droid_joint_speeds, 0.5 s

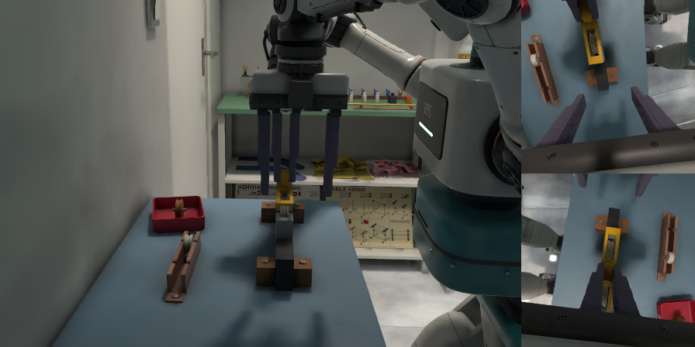R joints 121 30 -100 109 124 -66 -19, 380 5 915, -2 39 -92, 100 5 0, 14. L joints 146 35 -120 113 -47 81 -25, 359 145 943, 0 0 -100, -100 -5 0, 80. Torso joints 196. Camera 354 884 1188, 7 -95 -29, -100 -8 1

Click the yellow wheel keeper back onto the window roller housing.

[-0.03, 0.00, -0.02, 0.02, -0.04, 0.03, 0.01, 1.00, 0.00, 0.00, 0.00, 0.00, 0.00, 0.00, 0.00, 0.38, 0.000]
